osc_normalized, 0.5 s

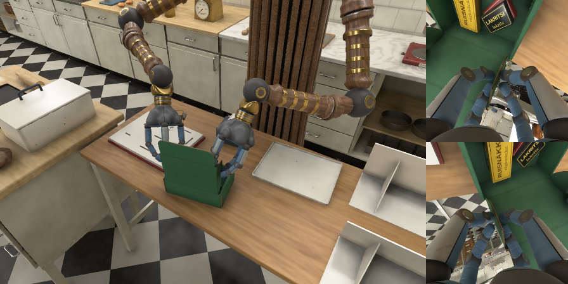R 728 -204 168, 55 29 -78, 61 50 61, 20, tips 0 -20 179, 20 0 179, 0 20 179, -20 0 179. L 714 -2 167, 58 -20 -79, -69 40 -61, 21, tips 0 20 178, 20 0 179, -1 -21 179, -19 0 179. Base. Camera 1333 276 863, -69 -33 -65, -41 91 -3

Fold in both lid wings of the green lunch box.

[0.008, -0.057, 0.009, -0.181, -0.113, 0.471, 0.83, 0.000, 0.000, 0.000, 0.000, 0.000, 0.000, 0.006, -0.002, -0.001, 0.000, 0.000, 0.000, -0.003, 0.060, 0.010, 0.194, -0.085, -0.471, 0.84, 0.000, -0.001, 0.006, 0.000, 0.000, 0.000, 0.002, 0.009, -0.005, 0.000, 0.000, 0.000, 0.000, 0.000, 0.000]
